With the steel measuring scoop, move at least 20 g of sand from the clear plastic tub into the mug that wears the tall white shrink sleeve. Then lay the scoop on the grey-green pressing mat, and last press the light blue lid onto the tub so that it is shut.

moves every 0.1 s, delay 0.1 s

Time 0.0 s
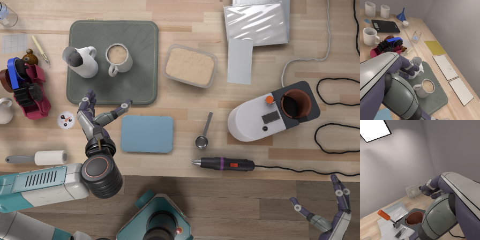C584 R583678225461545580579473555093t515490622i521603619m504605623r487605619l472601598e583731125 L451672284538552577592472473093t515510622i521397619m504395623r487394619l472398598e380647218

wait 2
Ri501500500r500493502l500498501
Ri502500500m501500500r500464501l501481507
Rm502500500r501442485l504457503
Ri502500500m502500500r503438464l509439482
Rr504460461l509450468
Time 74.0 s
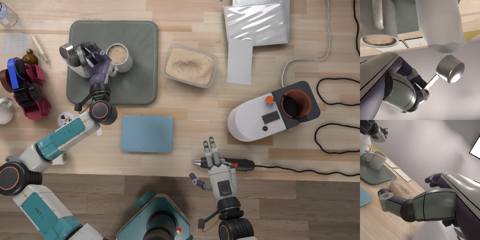C584 R521717241490587549483450585085t582526599i524624608m504629614r492529564l484531556e557631146 L420707331454453575474427438000t516459622i522446621m504449623r488454617l472450606e377708229

L504498499500500498500
L509496497501499495500
L515492495501498492500
L519490493501498488500
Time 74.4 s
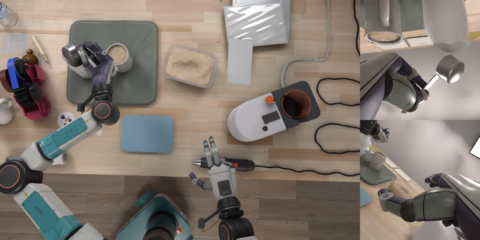C584 R521717241490587549483450585085t582526599i524624608m504629614r492529564l484531556e557631146 L422706330451455574471429437000t516459622i522446621m504449623r488455617l472450606e377707230

R501500500 L523489493502498485500
L524489493502497483500
L519488494502497482500
L514489495502497482500
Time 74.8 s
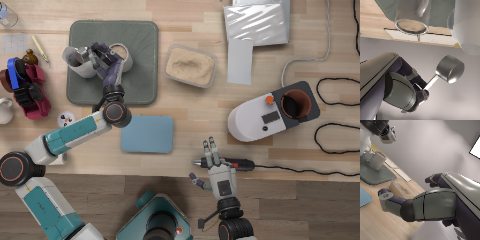C584 R521717241490587549483450585085t582526599i524624608m504629614r492529564l484531556e557631146 L432702327439465571457439433000t516459622i522446621m504449623r488455617l472450606e382701237

R500500499 L510491495503497482500
L507492495503497482500
L504493495503497482500
R499499500 L503494495503496482500
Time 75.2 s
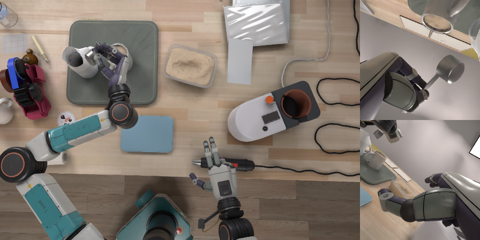C584 R522718241490587549483450585085t582526599i524624608m504629614r492529564l484531556e557631146 L435699325427483566445458428000t516459622i522446621m504449623r488455617l472450606e386696241

L504495495503496483500
L504496495503497483500
L502498495504497482500
L501499495504496482500
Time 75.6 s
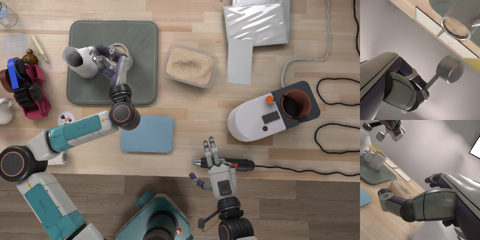C584 R521717241490587549483450585085t582526599i524624608m504629614r492529564l484531556e557631146 L437698323421501562440477423000t516459622i522446621m504449623r488455617l472450606e387694241

L501500494504496483500
L501501494504497483500
L500503494505497483500i498516493
L500504494505497483500
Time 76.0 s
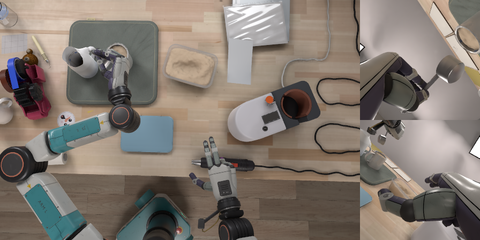C584 R521717241490587549483450585085t582526599i524624608m504629614r492529564l484531556e557631146 L437700320421518558441499419000t516459622i521446621m504449623r488455617l472450606e386696241

L501505494505497482500
L501507494505497482500i500520491r501503498
L500509493505497483500e496505496
L500510493505497483500
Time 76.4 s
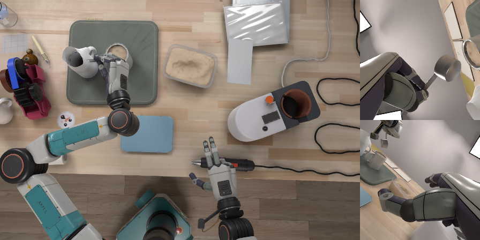C584 R521717241490587549483450585085t582526599i524624608m504629614r492529564l484531556e557631146 L438703318425534557447520418000t515459622i521446621m504449623r489454617l472450606e385698239

L500511493506497483500i498517493
L500513494506497483500
L500514493506498483500i497514494m500507496
L501516493506498483500t500469483i494508497
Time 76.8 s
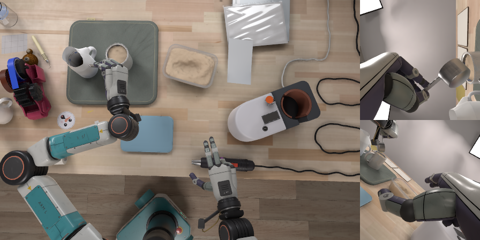C584 R522717241490587549483450585085t582526599i524624608m504629614r492529564l484531556e557631146 L438709315432546557457538418000t515461622i527449620m504449623r488452618l472450606e384702238

R500500500 L501518494507498483500
L501520494507498483500i495511495m501505497
L501521494506499483500t500471483i497516493m501506497r500504498
L502522494506499483500t500472484i498518492e496515491
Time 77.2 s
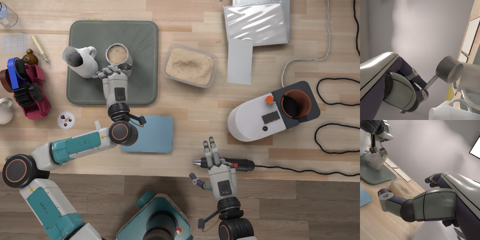C584 R521718241490587549483450585085t582526599i524624608m504629614r492529564l484531556e557631146 L439719313446557562473557423000t515458621i520444621m504449622r488454617l472450606e381710233

R500499500 L503525495507499483500i500521491e497515491
L504527495507500483500e498517490
L504528495507500483500i498517493e499519490
R500500499 L504529496506500483500e500520490
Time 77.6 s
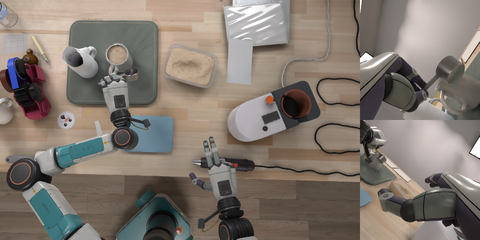C584 R521717241490587549483450585085t582526599i524624608m504629614r492529564l484531556e557631146 L441729311459562567488569428000t515459621i521446621m504449623r487453618l472450606e380716230

L504530497505500485500e501520490
L503530497505500488500i499519492e502520490
L502529498503500492500e502517491
L501525499502500496500e503513494
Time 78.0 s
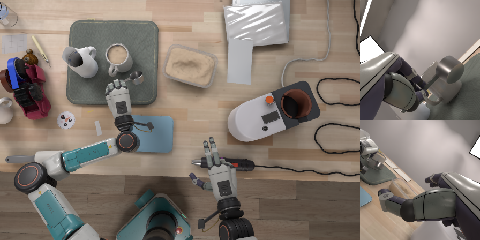C584 R521717241490587549483450585085t582526599i524624608m504629614r492529564l484531556e557631146 L443744310473564572504575434000t515459622i523446621m504449623r487453618l472450606e381726225

L500518499501500498500t501472484i497516494r502505497e502508496
L500513499
L500508499i496513495
L500504500t501470483i495511496
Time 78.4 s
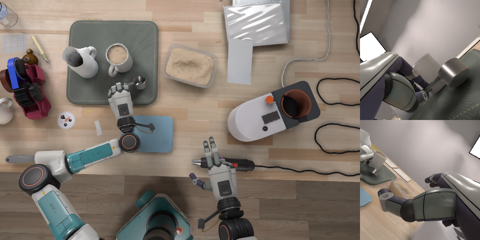C584 R521717241490587549483450585085t582526599i524624608m504629614r492529564l484531556e557631146 L444750310474564573505576435000t515460622i524448620m504449622r488452618l472450606e382729224

hold
Li499515493r500504498
hold
hold
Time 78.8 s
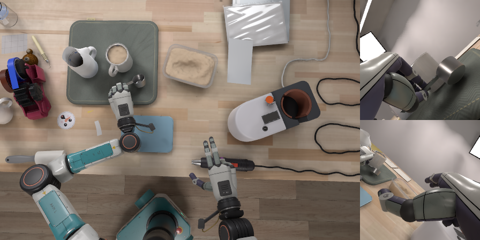C584 R521717241490587549483450585085t582526599i524624608m504629614r492529564l484531556e557631146 L443751310474564572505576435000t516460622i526447621m504449622r488453617l472450606e382729224

Lt499477489i494512496m501504498r501502499
Lt498491497i496504499m500501500r500501500
Lt499500500i499499500m500499500r500499500
Li501499501l500499500
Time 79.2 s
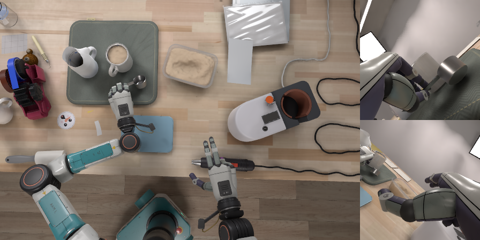C584 R522717241490587549483450585085t582526599i524624608m504629614r492529564l484531556e557631146 L444751310474564572505576435000t516462622i525447621m504449623r488453618l472450606e382729224

Lt499500499m500499499r500499500l500498500
Lt499500499i500499500m500498500r500498500
R499499499 Lt499502499i500497501m500497500r500497500l500496501
L500500500t499505499i499493501m500493500r500493500l499493501
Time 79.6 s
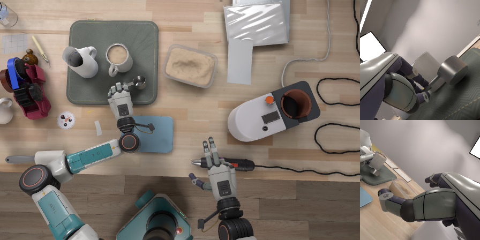C584 R521717241490587549483450585085t582526599i524624608m504629614r492529564l484531556e557631146 L443751309474564572505576435002t516463622i525445621m504447622r488451617l472448607e382729223

L501500500t499510499i498488502m500490500r500487502l500487501
Lt499513499i497489501m500488500r500485502l500484501
Lt500510500i497492500m500490500r500490501
Lt500505501r500491500l501494500
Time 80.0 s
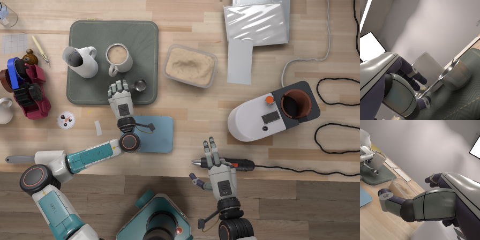C584 R521717241490587549483450585085t582526599i524624608m504629614r492529564l484531556e557631146 L443751310474564572505576435024t515474621i523433623m504436622r488437619l472433608e382729224

Lt500500501l501497500
Lt500498501i499500500l500499500
Lt500497500
hold
Lm500500501
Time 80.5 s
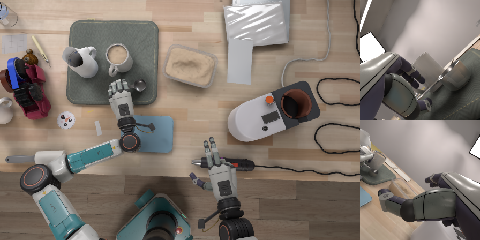C584 R522717241490587549483450585085t582526599i524624608m504629614r492529564l484531556e557631146 L444751310474564572505576435028t515474622i521431623m504431623r488431619l472429608e382729224

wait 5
L497499499
hold
hold
hold
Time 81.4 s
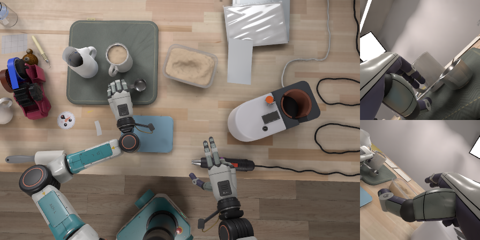C584 R521717241490587549483450585085t582526599i524624608m504629614r492529564l484531556e557631146 L443751310474564572505576435028t515474622i521431623m504432623r488431619l472429608e382729223

L501499496t500501500i500499500m500498500r500499500l500498500
L503499492t500504500i500495500m500495500r500495500l500495499
L506498486t500508500i500492500m500492500r500492500l500492499
L507496481t500510500i500489500m500490500r500490500l501492499e499501499
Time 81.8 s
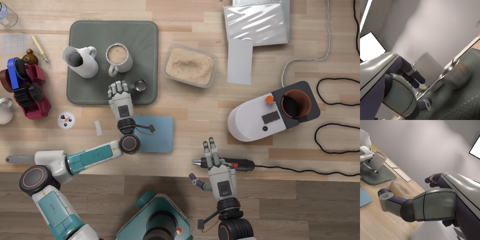C584 R521717241490587549483450585085t582526599i524624608m504629614r492529564l484531556e557631146 L444751307474564572505576435033t515476622i521429623m504428623r488428619l472426608e382730223

L508490478t500512500i500489500m500489500r500489500l500489498
L508482479t500510500i500491500m500491500r500491500
L506476484498502501500l500494498
L502475489496504502500l500497499
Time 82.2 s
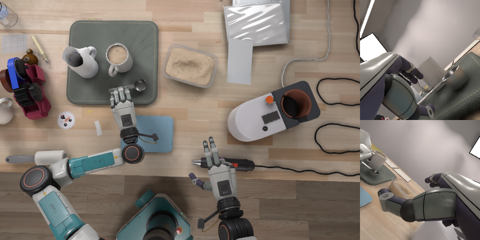C584 R521717241490587549483450585085t582526599i524624608m504629614r492529564l484531556e557631146 L447747299474564572505576435055t515488622i521417623m504417623r488417619l472416606e382730222

L499481493494506504500
L496489494491509505500e485484491
L494495494489511505500e483487484
L494498494489512506500
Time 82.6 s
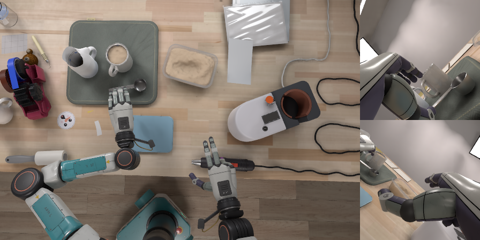C584 R521717241490587549483450585085t582526599i524624608m504629614r492529564l484531556e557631146 L447739295478571567493567427061t515490622i521415623m504415623r488414619l472413605e375723218

L493499494489512505500
L493500494489512504500
L493501493489513503500e489500477
L492502492489513503500e491504476
